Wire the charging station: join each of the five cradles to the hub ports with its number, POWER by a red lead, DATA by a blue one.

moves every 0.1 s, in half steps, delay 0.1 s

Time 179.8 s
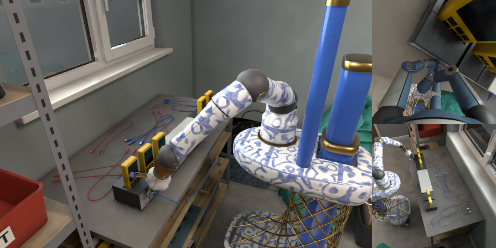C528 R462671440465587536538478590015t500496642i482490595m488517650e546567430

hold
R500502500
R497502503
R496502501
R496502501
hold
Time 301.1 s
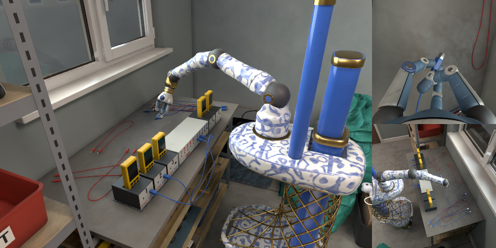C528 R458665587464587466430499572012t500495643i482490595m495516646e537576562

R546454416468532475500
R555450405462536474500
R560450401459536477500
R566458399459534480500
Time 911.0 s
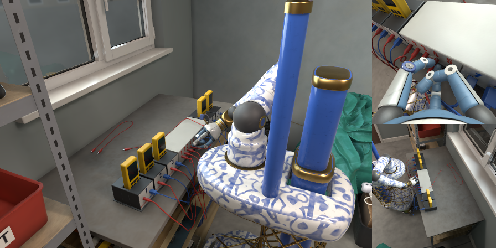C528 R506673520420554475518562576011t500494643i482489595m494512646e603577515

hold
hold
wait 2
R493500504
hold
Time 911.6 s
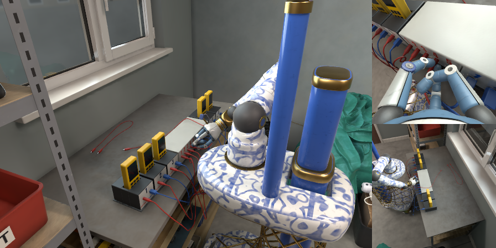C528 R506673520420554475518562576011t500494643i482489595m494512646e603577516

R491500502
hold
hold
R497500500499502498500
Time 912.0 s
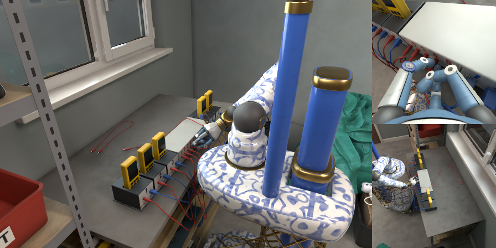C528 R505673520420554475518562576011t500494644i482489595m494512646e603577516

R500500497497504497500
R500500497499504498500
hold
hold
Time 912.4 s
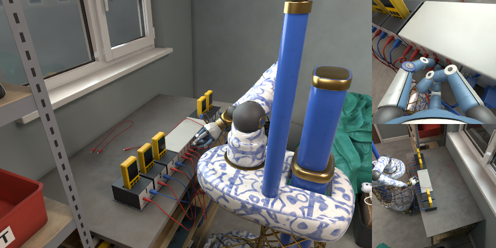C528 R506673520420555476521563575011t500494644i482489595m495512646e603576515

Rt500489499m492504500
Rt500488500m491503500
Rt500487501m488499499
Rt500487500m486496500
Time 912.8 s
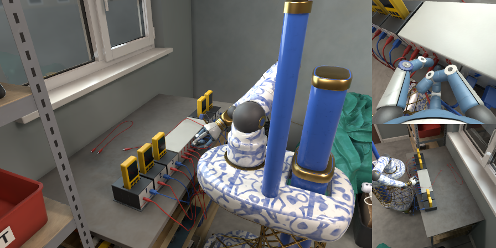C528 R505673520420555476521563575020t500485643i482489595m489514646e603577515

Rt500487500m487494500
Rt500485500m493493501
Rt500483501m503496502
Rt500489500m508501501
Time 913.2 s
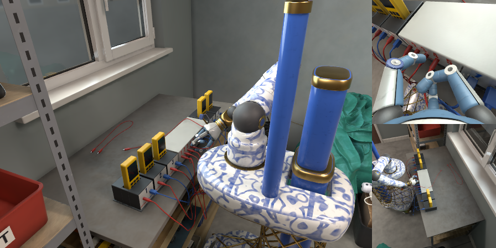C528 R505673520420555476521563575036t500468643i482489595m476507646e603577515

Rt500495499m508502500
Rm514504498
Rt500501499m518503496
Rm519501494
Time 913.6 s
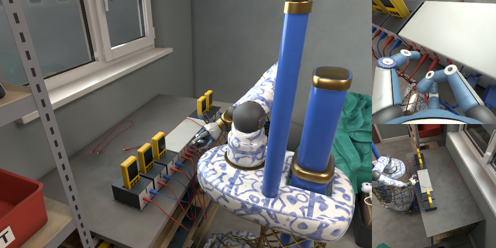C528 R506673520420555476521563575037t500461643i482489595m485512648e603577515

R503498500m514496494
R511492501m502492496
R524484503m489490501
R538474504m484495504e516470470
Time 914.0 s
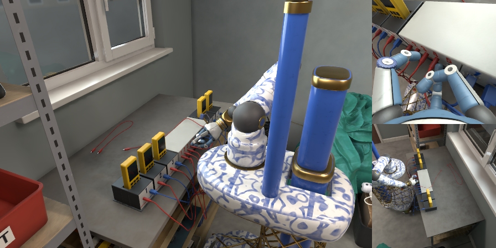C528 R507672520420555476521563575029t500461642i482489595m499508642e604574513

R549466508m488501504e517462462
R562456510t500501500m495504503e515452453
R571448515e511444448
R575444517e507446447
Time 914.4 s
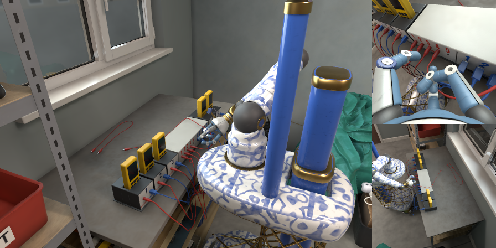C528 R519664522420555476521563575034t500462642i482489595m485507646e608564503

R571444518m500501500e504454452
R558452516
R542466512t500500499
R521482509
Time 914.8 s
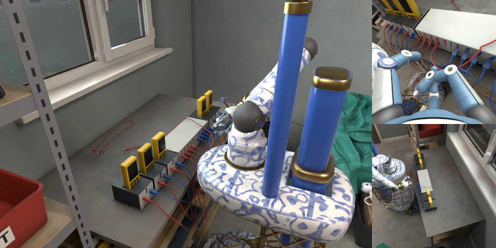C528 R533653525420555476521563575034t500462642i482489595m485508647e608555494

R505494503
hold
hold
hold
R474498504506496498500
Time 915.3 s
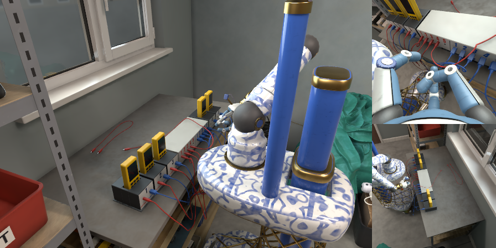C528 R535651526420555476521563575034t500462641i482489595m485509647e608555494

R446496507510492494500
R415494512515488490500
R395492513519484489500
R382490517523482490500
